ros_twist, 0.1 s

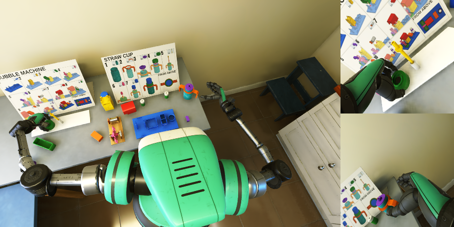R 605 -144 922, 33 91 -24, 94 -34 0, 82, tips 15 -2 124, 21 95 125, 4 95 125, -12 96 122, -28 96 106. L 346 766 829, 0 3 -100, -96 -26 0, 33, tips 13 -14 124, 17 -81 125, 6 -44 67, -10 -40 59, -21 -39 54. Base. Camera -17 16 1849, 44 3 -90, 8 -100 0

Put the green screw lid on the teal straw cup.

right_twist: {linear: {x: 0.001, y: 0.089, z: -0.084}, angular: {x: 0.00, y: 0.00, z: 0.00}}
right_gripper: {position: 0.082}
right_thumb: {thumb_x: 0.000, thumb_y: 0.000, thumb_z: 0.000}
right_index: {index_x: 0.000, index_y: 0.000, index_z: 0.000}
right_middle: {middle_x: 0.000, middle_y: 0.000, middle_z: 0.000}
right_ring: {ring_x: 0.000, ring_y: 0.000, ring_z: 0.000}
right_little: {little_x: 0.000, little_y: 0.000, little_z: 0.000}
left_twist: {linear: {x: 0.000, y: 0.000, z: 0.175}, angular: {x: 0.00, y: 0.00, z: 0.00}}
left_gripper: {position: 0.018}
left_thumb: {thumb_x: -0.001, thumb_y: 0.048, thumb_z: 0.018}
left_index: {index_x: -0.009, index_y: -0.057, index_z: 0.022}
left_middle: {middle_x: 0.000, middle_y: 0.000, middle_z: -0.018}
left_ring: {ring_x: 0.000, ring_y: 0.000, ring_z: 0.000}
left_little: {little_x: -0.001, little_y: -0.010, little_z: -0.007}
cmd_vel: {linear: {x: 0.000, y: 0.000}, angular: {z: 0.00}}
